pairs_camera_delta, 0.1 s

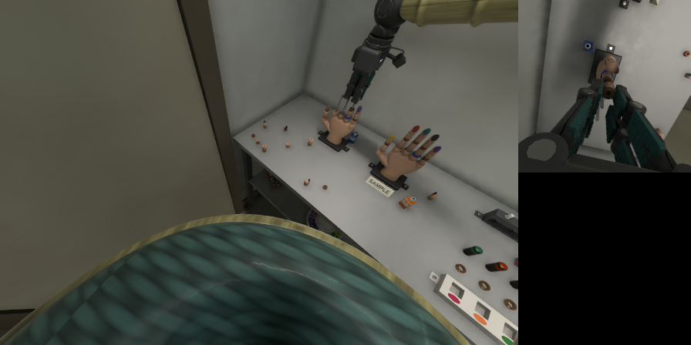R 324 -267 636, 0 56 83, -74 56 -38, 16. Camera 1366, 0 -56 -83

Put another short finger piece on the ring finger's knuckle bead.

position x=+0 y=+1 z=+1 rotation rx=-0.1 ry=+0.0 rz=+0.0 grip=-16
